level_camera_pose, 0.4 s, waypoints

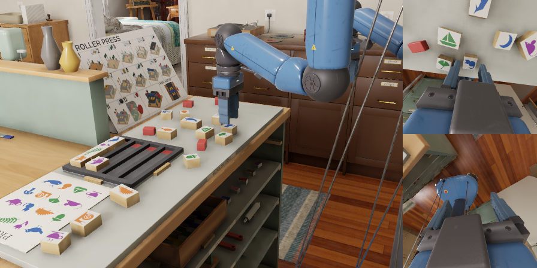R 454 350 1317, 0 100 0, 81 0 59, 94. L 68 389 1104, 0 100 0, 50 0 87, 45. Base. Camera 456, -1 37 93, 100 3 0
R614588579500600500581500559094 L517597526500600500550500587045 B500500500

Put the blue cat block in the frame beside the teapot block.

L517603526500600500549500587045
